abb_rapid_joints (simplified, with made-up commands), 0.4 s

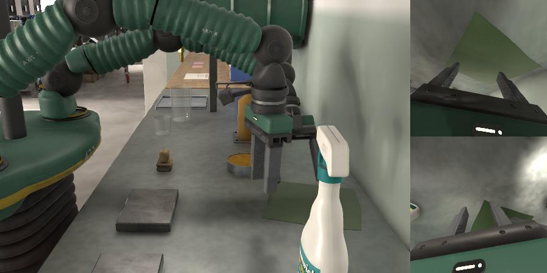R joints -8 49 5 60 -1 72 -14, 611 -87 99, -2 4 -100, -43 90 4, 51. L joints 12 64 26 55 16 54 -84, 690 48 52, 17 -59 -79, 96 28 -1, 90. Torso joints 629. Base. Camera 604 -837 431, -14 94 -31, 99 14 -1
T_ROB_R: MoveAbsJ [-7.9,48.6,4.7,60.1,-1.2,72.0,-14.1], v10, fine, tool0;
T_ROB_R: g_MoveTo 51.4;
T_ROB_L: MoveAbsJ [12.3,63.6,26.3,55.4,16.3,54.4,-84.1], v10, fine, tool0;
T_ROB_L: g_MoveTo 90.1;
Set_torso [628.8];
Set_base [0.0,0.0,0.0];

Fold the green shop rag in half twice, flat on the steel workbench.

T_ROB_R: MoveAbsJ [-7.8,48.1,4.7,60.9,-1.2,71.6,-14.1], v10, fine, tool0;
T_ROB_L: MoveAbsJ [12.4,63.6,26.4,56.1,16.3,53.7,-84.3], v10, fine, tool0;
Set_base [-0.1,-0.1,0.0];
